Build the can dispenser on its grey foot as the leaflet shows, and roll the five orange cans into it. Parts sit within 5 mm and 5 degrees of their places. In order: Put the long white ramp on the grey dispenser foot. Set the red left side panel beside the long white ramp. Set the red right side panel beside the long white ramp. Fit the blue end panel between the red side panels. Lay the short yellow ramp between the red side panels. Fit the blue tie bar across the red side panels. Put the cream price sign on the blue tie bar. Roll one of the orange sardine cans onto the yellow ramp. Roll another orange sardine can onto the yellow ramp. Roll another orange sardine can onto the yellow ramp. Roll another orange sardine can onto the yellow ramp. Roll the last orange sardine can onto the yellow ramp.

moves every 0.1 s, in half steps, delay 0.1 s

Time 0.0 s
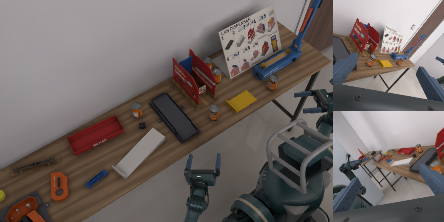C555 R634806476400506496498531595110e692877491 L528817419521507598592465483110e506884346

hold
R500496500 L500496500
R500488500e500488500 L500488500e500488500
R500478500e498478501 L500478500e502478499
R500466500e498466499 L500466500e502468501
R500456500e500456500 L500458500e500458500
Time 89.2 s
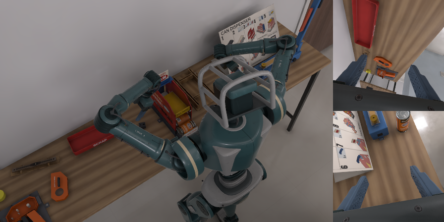C555 R582843562551582527545501411079e626781536 L448822476450585482555516418078e436755424

R623566507515506464500
R620572502513506467500
R606568498512504471500
R593562496512504476500e521536487 Le498500501
R567546495509504483500e516532489
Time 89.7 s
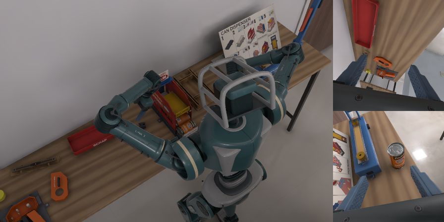C555 R614861564574559532540500408079e635790532 L448821476450585482555516418078e436756424

R547532497505502488500e514528490
R522516498502500493500
hold
hold
R500500500
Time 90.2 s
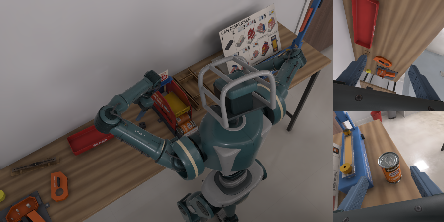C555 R625868564580549534539500408079e638795530 L448822476450585482555516418078e436755424

hold
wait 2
R512514505
R528528510
R542544515
R547550517e510520491
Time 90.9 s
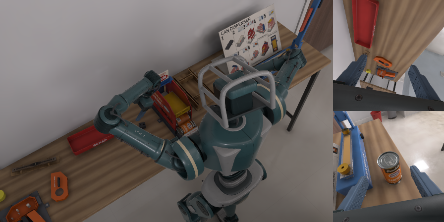C555 R627871565580549534539500408079e639796530 L448822476450585482555516418078e436755424

R547552517
R542548517500500500489
R533538513
R523526508501500502460
R512514505501500502460
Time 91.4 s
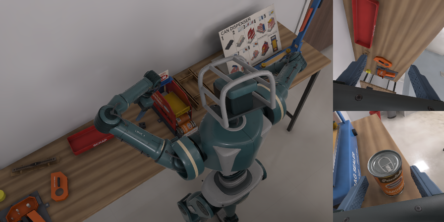C555 R638883569581549533539499408079e639800529 L448822476450585482555516418078e436755424

R505504503500500500460
hold
R498500501500500500460
R498500501500500500460
R500500500500500500460
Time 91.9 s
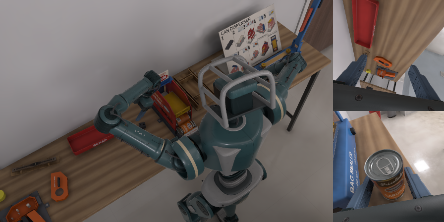C555 R640884570580549534539500408054e639801529 L448822476450585482555516418078e436755424

R500500500500500500490
R500500500500500500490
R500500500500500500490
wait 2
R498480501
R494456500499500502500
R471436502498498507500
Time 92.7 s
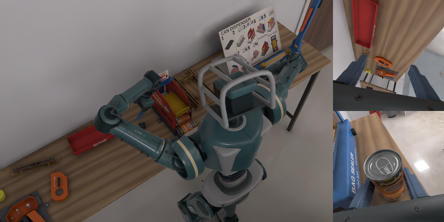C555 R640882570580549534539500408052e640800528 L448822476450585482555516418078e436755424

R444430502495498512500
R418424505493496519500
R404424506490496522500
R397424503488496524500
R392426503489494526500
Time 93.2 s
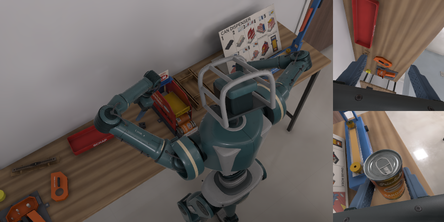C555 R622863570571563532541500409052e644794526 L448822476450585482555516418078e436755424

R391428499490494528500
R389432493488494529500
R385438484486494529500
R383444478486494531500e459472525
R379448471485494534500
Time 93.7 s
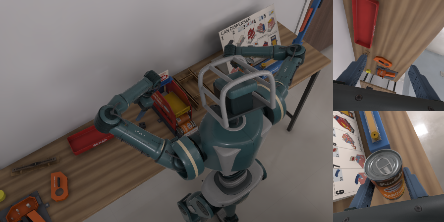C555 R592846568550582527546501411052e637790531 L448822476450585482555516418078e436755424

R377454465485494536500
R375458458484494538500
R376462455484492538500
R377464451482492539500
R376468449482494539500
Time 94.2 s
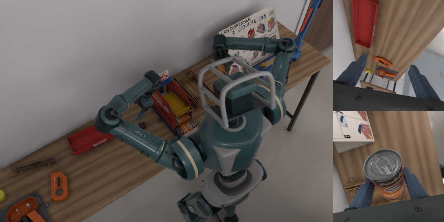C555 R561834558519597516551504414052e625784537 L448821476450585482555516418078e436756424

R377474443483494541500e456492515
R377480436483492542500e456496513
R380488427483492542500e462506511
R385498421483494541500e462518511
R390508416481494541500e461522509
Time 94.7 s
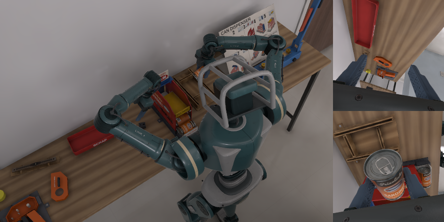C555 R529829541483599501555510417052e614784540 L448822476450585482555516418078e436755424

R397514414483492541500
R411520418484494536500
R428520427486496531500
R449518446490496524500
R466512464494498516500
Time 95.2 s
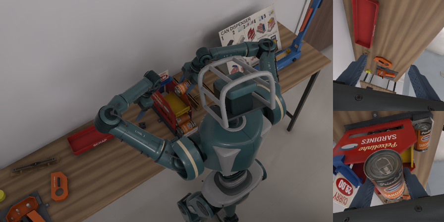C555 R506833520455588486555516418052e605790542 L448822476450585482555516418078e436756424

R484508482
R494504495499500502500
hold
R500500500
R499500498
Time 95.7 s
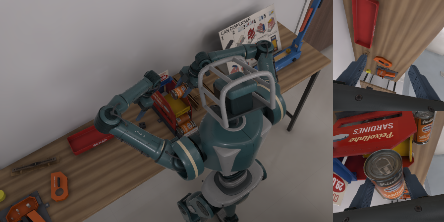C555 R503834517451586484555517418052e603793542 L448822476450585482555516418078e436756424

R487504491
R473512487
R469528486
R476544490
R489560497
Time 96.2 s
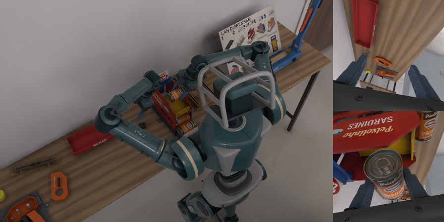C555 R498838515451586484555517418052e598794543 L448822476450585482555516418078e436756424

R496568501e495526497
R499564504
R499550502
R501538502
R500530500500500500512
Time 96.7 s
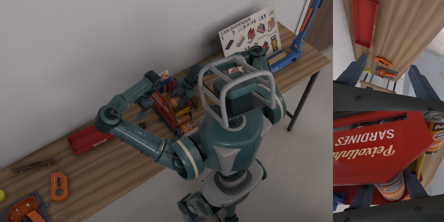C555 R497854515451586484555517419052e597801542 L448822476450585482555516418078e436755424

R502516499
R502506499
hold
R500496500
R501478498
R504456493
